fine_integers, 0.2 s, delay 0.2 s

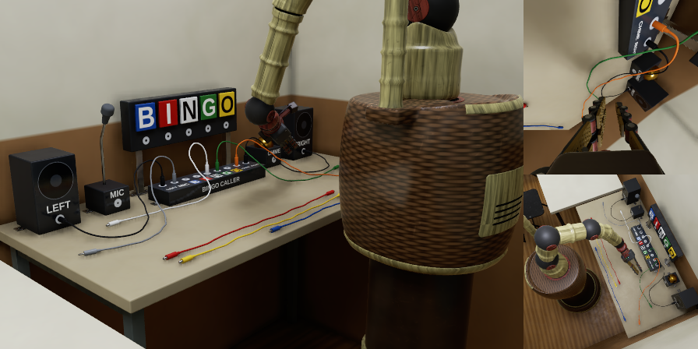R 594 -114 917, 40 -76 -52, 84 8 53, 20. Base. Camera -696 1089 1308, 73 -62 -27, -65 -76 0
59364,-11385,91699,16339,13572,-2454,2034,0,0,0

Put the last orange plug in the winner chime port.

56878,-21199,91189,22387,6574,-1903,2036,-1,5,1
